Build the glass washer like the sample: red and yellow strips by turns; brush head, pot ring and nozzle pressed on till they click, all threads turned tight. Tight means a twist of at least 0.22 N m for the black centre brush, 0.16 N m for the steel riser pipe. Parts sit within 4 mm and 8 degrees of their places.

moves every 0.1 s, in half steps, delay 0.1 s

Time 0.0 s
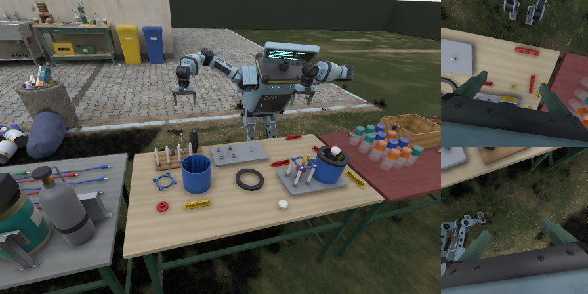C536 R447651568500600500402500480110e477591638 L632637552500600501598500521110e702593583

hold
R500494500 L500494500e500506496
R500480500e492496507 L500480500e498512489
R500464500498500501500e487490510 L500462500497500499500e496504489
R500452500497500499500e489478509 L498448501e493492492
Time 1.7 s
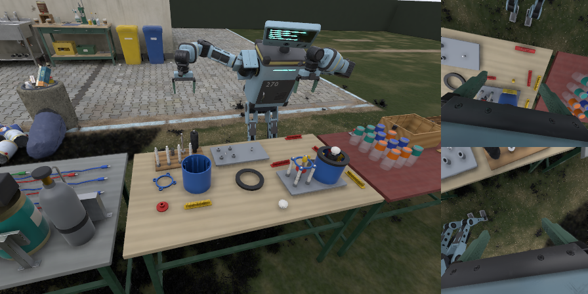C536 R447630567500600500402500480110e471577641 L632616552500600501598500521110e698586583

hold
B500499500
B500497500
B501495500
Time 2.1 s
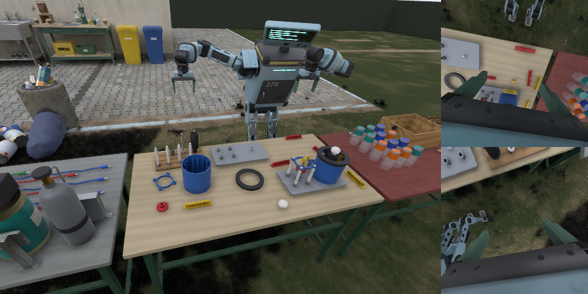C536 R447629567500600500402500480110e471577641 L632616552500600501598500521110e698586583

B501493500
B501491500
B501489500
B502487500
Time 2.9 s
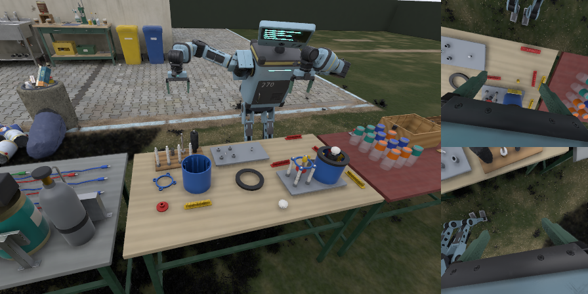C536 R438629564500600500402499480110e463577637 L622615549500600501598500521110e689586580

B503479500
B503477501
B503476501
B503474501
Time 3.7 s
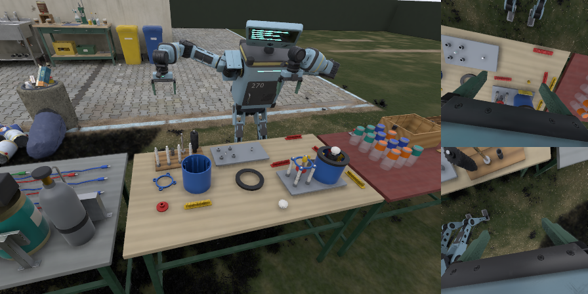C536 R417629556500600500402500480110e443577630 L602615542500600501598500522110e669585573

B504468501
B504466500
B505465500
B505465501
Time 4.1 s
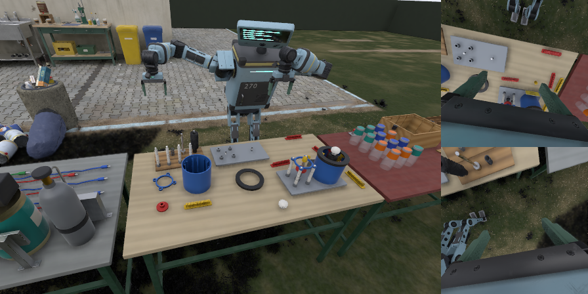C536 R403629551500600500402499479110e429577625 L588615537500600501598500522110e656585569

B505464501
B504463501
B504462501
B505462501
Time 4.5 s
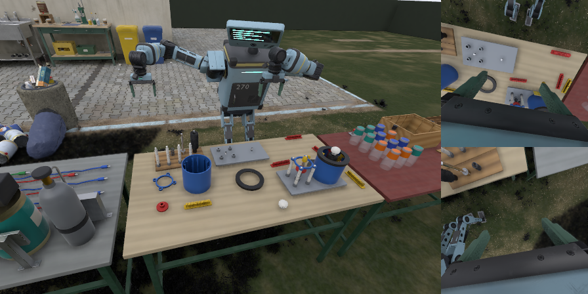C536 R389629545500600500402499479110e414577619 L573615532500600501598500522110e641585563

B505462500
B505461501
B505460501
B505460501
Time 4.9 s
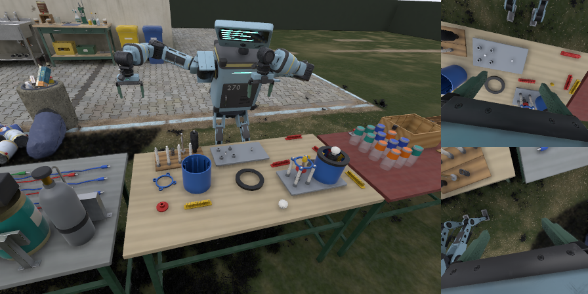C536 R372629539500600500402500479110e398577613 L557615526500600501597500522110e625585558

B505460501
B505460501
B505460500
B505459500
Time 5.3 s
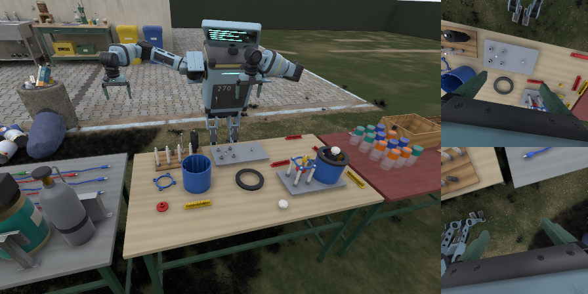C536 R356629532500600500402500479110e381577606 L540615520500600501597500523110e608585552

B505460501
B505461501
B505461501
B505461501
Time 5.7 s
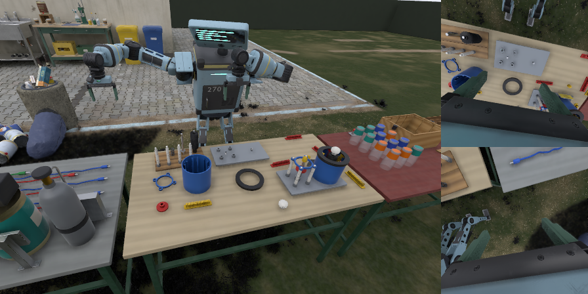C536 R339629526500600500402500478110e364577600 L524615514500600501597500523110e591585546

B505461501
B505462501
B505463501
B505464501
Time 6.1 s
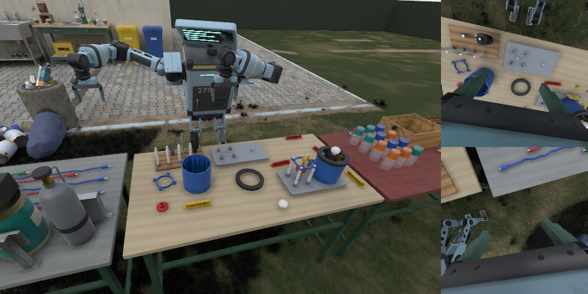C536 R323629519500600500402500478110e348577594 L508615508500600501597500523110e576585540

B505465500
B504465500
B504466501
B504468501
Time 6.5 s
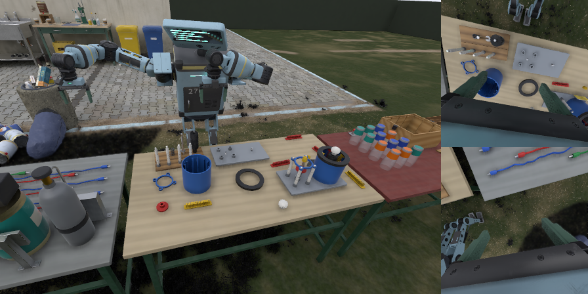C536 R309629514500600500402500478110e333577588 L493615502500600501597500523110e561585535

B504469501
B504470501
B504471500
B503473500
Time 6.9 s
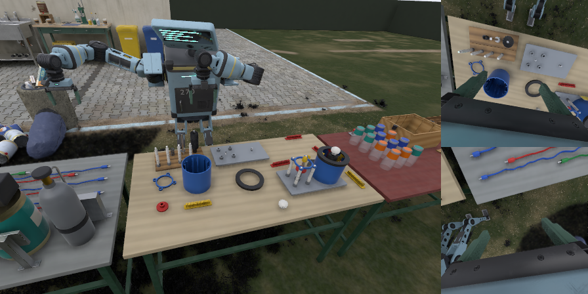C536 R296629508500600500403500478110e320577582 L481615498500600501597500524110e548585530

B503474501
B503475501
B503477500
B503479500
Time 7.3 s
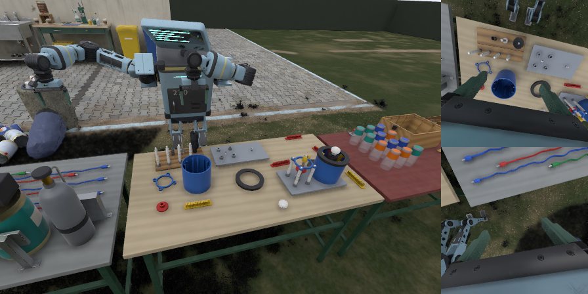C536 R285629504500600500403500478110e309577578 L470615494500600501597500524110e537585526

B503481500
B502482501
B502484501
B502485500
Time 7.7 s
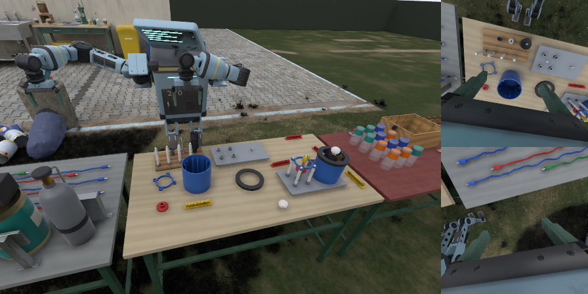C536 R278629501500600500403500477110e301577575 L463615491500600501597500524110e529585523

B502487500
B501489500
B501491500
B501493500
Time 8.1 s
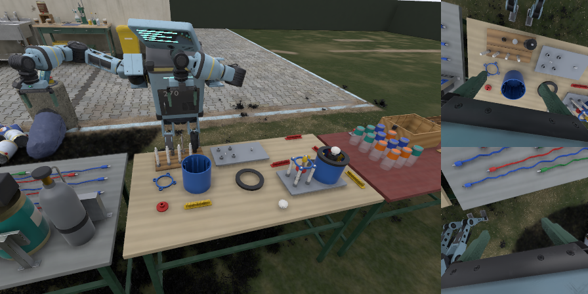C536 R272629499500600500403500477110e295577573 L457615489500600501597500524110e523585521

B501495500
B500497500
hold
hold
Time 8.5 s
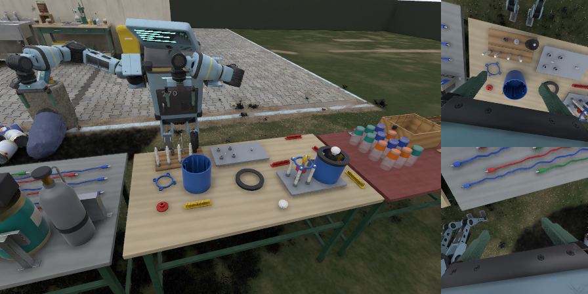C536 R271629498500600500403500477110e293577572 L456615488500600501597500524110e521585520

hold
hold
hold
hold
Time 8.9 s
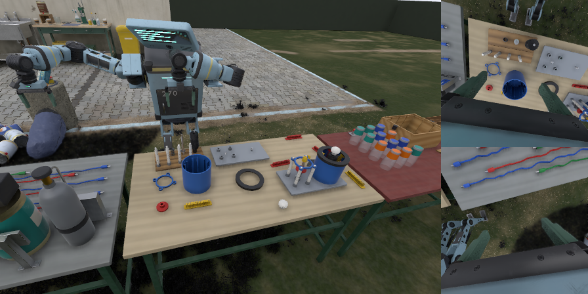C536 R271629498500600500403500477110e293577572 L456615488500600501597500524110e521585520

hold
L516524500500500500460e519496508
L532552499500500500460e542492519
L535578504500502500460e546506519
L530594507500504500460e539530511
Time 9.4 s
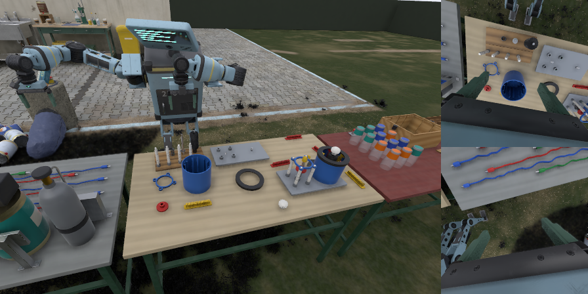C536 R271629498500600500403500477110e293577572 L459621488500600501597500524096e525585522

L520608506502502499460
L511608503500502500467
L505606501
L503602501500500500500
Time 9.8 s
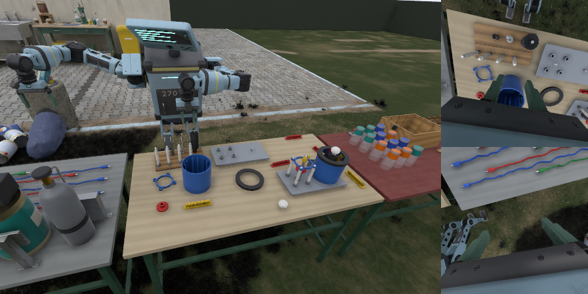C536 R271629498500600500403500477110e293577572 L464644489500600501598499522038e532594524

L502594499
L501580497
L499556498
L500538500
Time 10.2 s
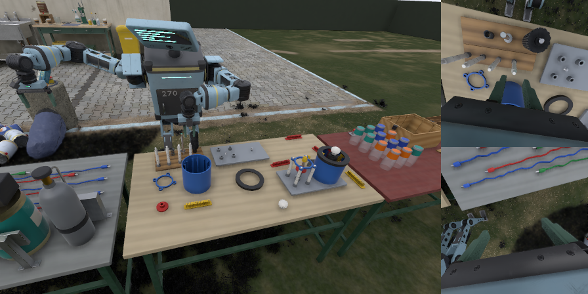C536 R271629498500600500403500477110e293577572 L464664489501600501598499522034e533606523

L500520500
L500506500
hold
L500500500
hold
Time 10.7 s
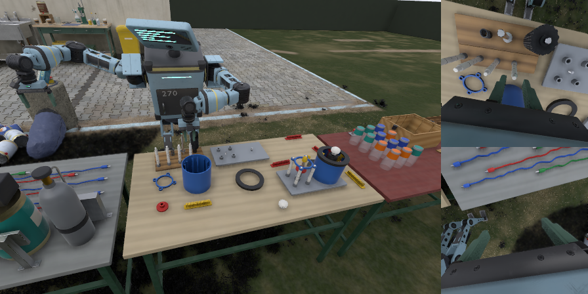C536 R271629498500600500403500477110e293577572 L464670489501600501598499522034e533609523

hold
L501520497
L501540497501500502500
L499552498
L501552497
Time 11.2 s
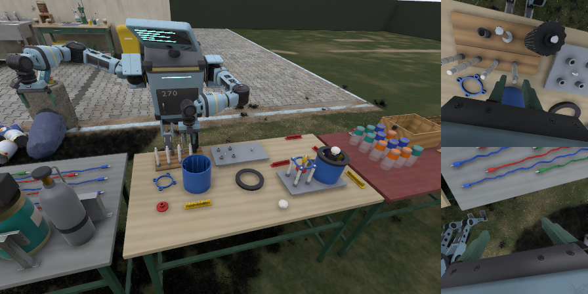C536 R271629498500600500403500477110e293577572 L464675489500600502598500522034e533611523

L500544500
L500530500
L500518500
hold
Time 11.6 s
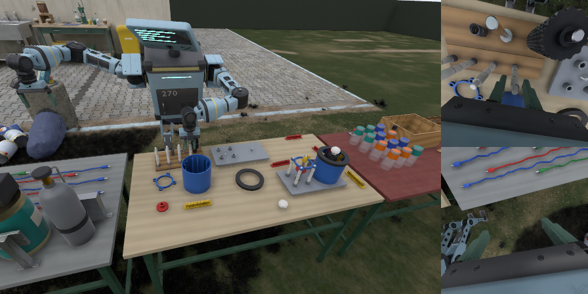C536 R271629498500600500403500477110e293577572 L464684489500600502598500522034e532616524

hold
hold
L500498500500500500476
hold
hold
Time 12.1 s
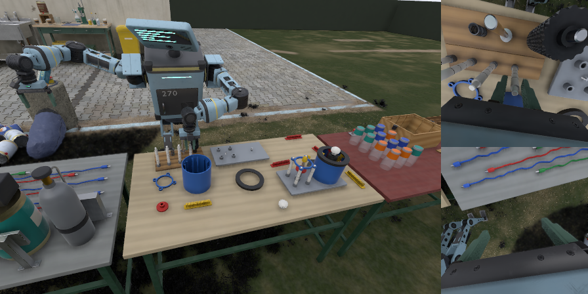C536 R271629498500600500403500477110e293577572 L464684489500600501598500522023e532617524

hold
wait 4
L500482500
L501462502
L505452501500498500500
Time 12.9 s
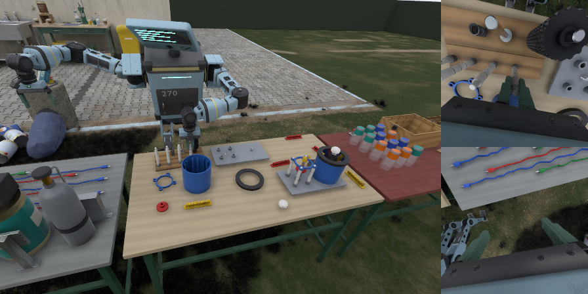C536 R271629498500600500403500477110e293577572 L464682489500600501598500522015e532616524

L515452502500494500500e515468505
L547458504502484499500e537468519
L578468509502474499500
L599480510500468500500
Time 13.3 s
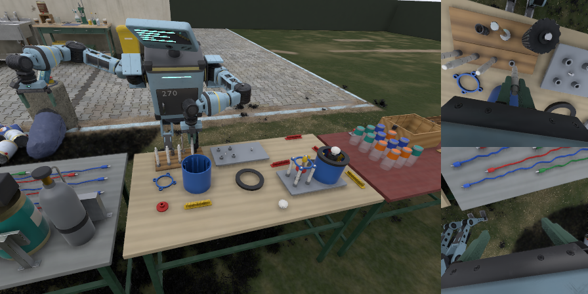C536 R271629498500600500403500477110e293577572 L469672489500600502596499527015e537609526

L607488510500466500500
L608494512500464500500
L602500511500466500500
L592508510502470499500
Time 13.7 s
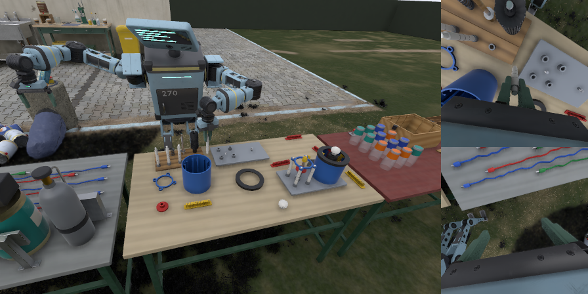C536 R271629498500600500403500477110e293577572 L492669491500600501586500551015e553608538

L574514507502476499500
L551520504499484498500
L529522501499490498500
L512514500
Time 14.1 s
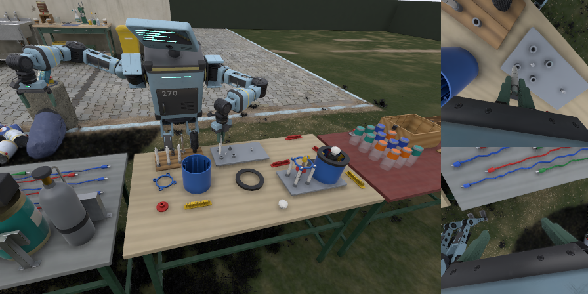C536 R271629498500600500403500477110e293577572 L509672493500600502575499566015e562609548

hold
hold
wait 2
L501502502
L502504503
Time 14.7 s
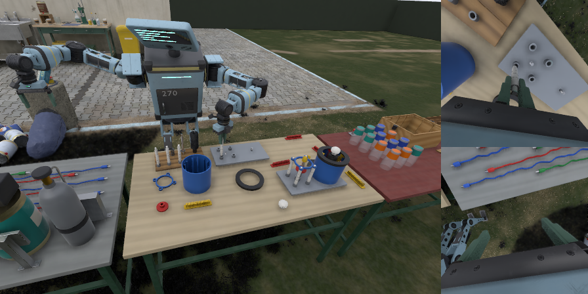C536 R271629498500600500403500477110e293577572 L510674493500600501574499568015e562610549

L502506503501500502500
L502506503
L502506503
L501508502
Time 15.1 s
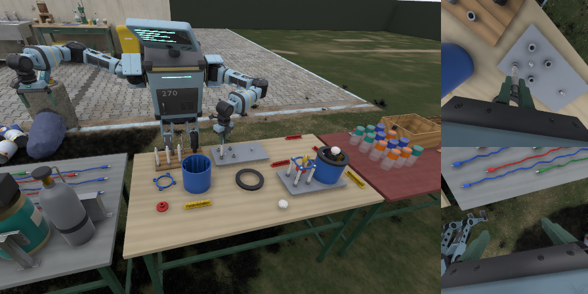C536 R271629498500600500403500477110e293577572 L511675494499600502574499568015e562610549

L500510500
L500512500
L500512500
L500512500
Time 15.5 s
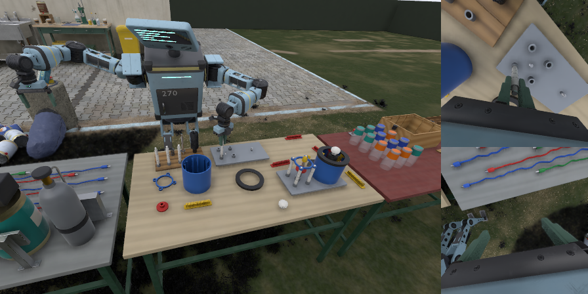C536 R271629498500600500403500477110e293577572 L511677494500600502574499568015e563611550

L500510500e503498501
L500510500e502498499
L500510500e500502500
L500510500
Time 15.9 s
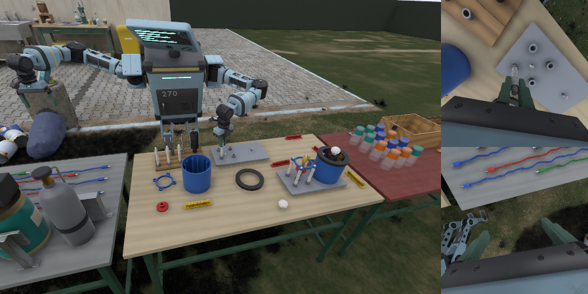C536 R271629498500600500403500477110e293577572 L511680494500600502574499568015e563612549

L500510500
hold
hold
L500502500500500500515
hold
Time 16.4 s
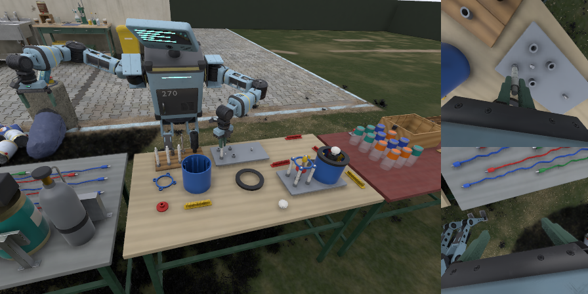C536 R271629498500600500403500477110e293577572 L511681494500600502574499568015e562612549

hold
hold
L500494500
L500472500
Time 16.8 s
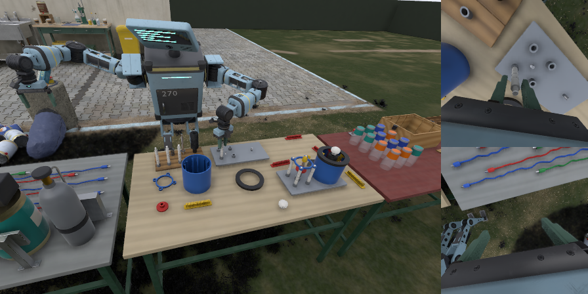C536 R271629498500600500403500477110e293577572 L511681494500600502574499568030e562612549

L498442501
L492414502
L478398506
L449410512
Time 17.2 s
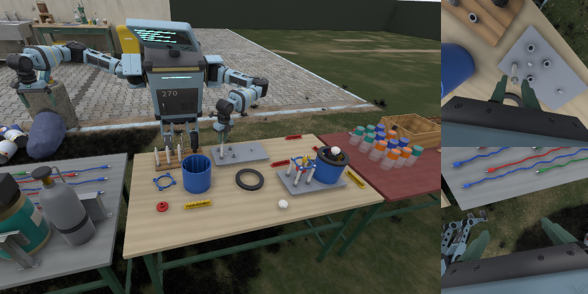C536 R271629498500600500403500477110e293577572 L510669494500600502574499568030e563608549

L420430515e469462460
L400462520e461474451
L390488522e449488442
L388508523e439500438
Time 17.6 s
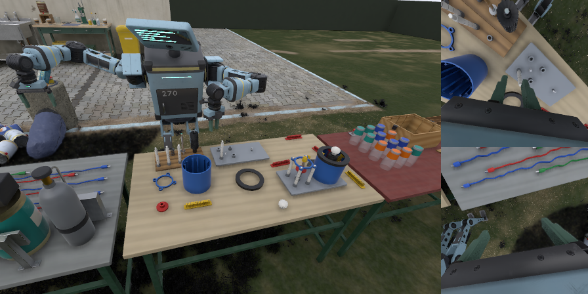C536 R271629498500600500403500477110e293577572 L494654497500600501574499568030e557600542

L386514524e432504438
L388522523e427508441
L394524522
L405526517
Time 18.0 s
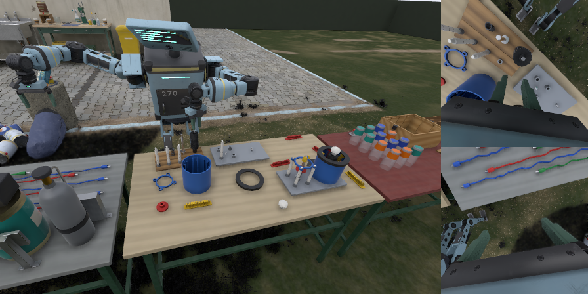C536 R271629498500600500403499477110e293577572 L469657503500600502574499568030e542601529

L420530515
L444530512
L471526506
L488518503500500500500
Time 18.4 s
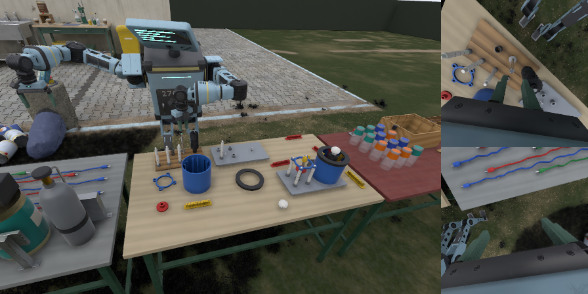C536 R271629498500600500403500477110e293577572 L452663507500600502574499568030e528604521

hold
hold
hold
hold
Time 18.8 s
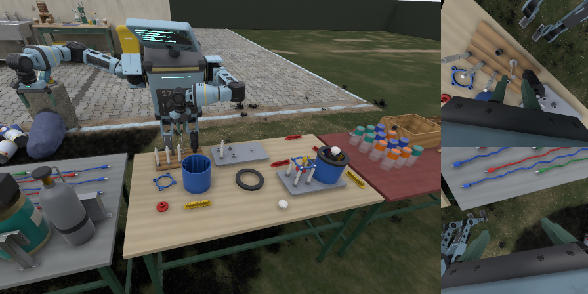C536 R271629498500600500403500477110e293577572 L450665507500600502574499568030e526605520

hold
hold
L499520498498500501500
L495542496
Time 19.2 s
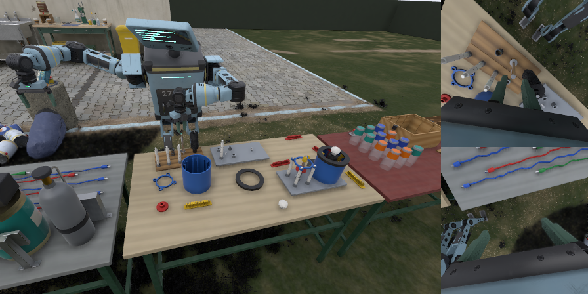C536 R271629498500600500403500477110e293577572 L450665507500600502574499568030e526605520

L496556498
L499556498
L500546500
L500532500
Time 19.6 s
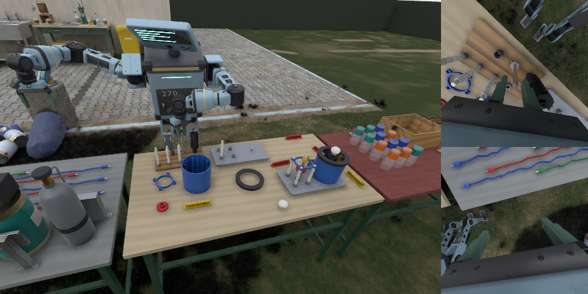C536 R271629498500600500403500477110e293577572 L450676507500600501574499568030e526612520

L500518500
hold
hold
hold
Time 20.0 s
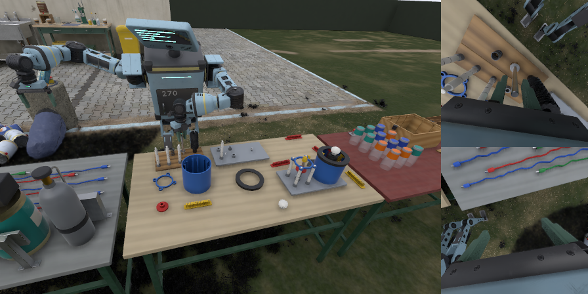C536 R271629498500600500403500477110e293577572 L450680507500600501574500568030e525614520

L500500500500500500470
hold
hold
hold
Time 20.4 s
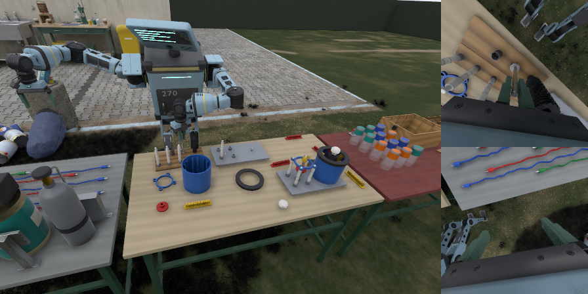C536 R271629498500600500403500477110e293577572 L450680507500600501574500568012e525614520

hold
hold
hold
L501478502
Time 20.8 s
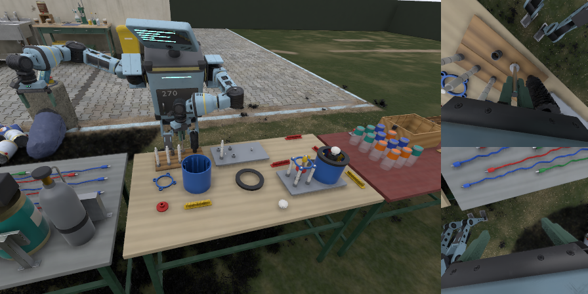C536 R271629498500600500403500477110e293577572 L450680507500600501574500568011e525614520

L501456502
L500438500
L500426500
L500406500e502442499
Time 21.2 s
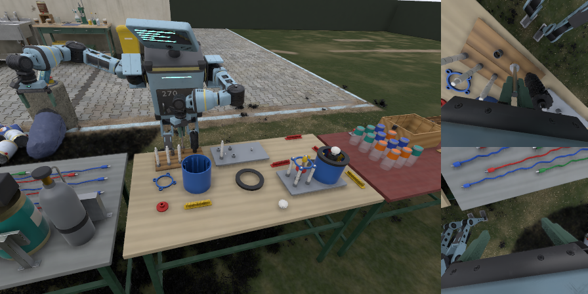C536 R271629498500600500403500477110e293577572 L450672507500600501574500568011e526610520

L501390502e501432502
L503384501500498500500e500434504
L507386500500492500500e505436509
L524400502500472500500
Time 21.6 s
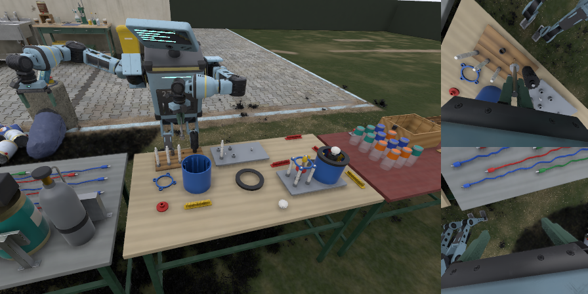C536 R271629498500600500403500477110e293577572 L450649507499600501573500568011e526596521

L543420502500450500500
L561458501500432500500
L572496499500422500500
L573518498500418500500
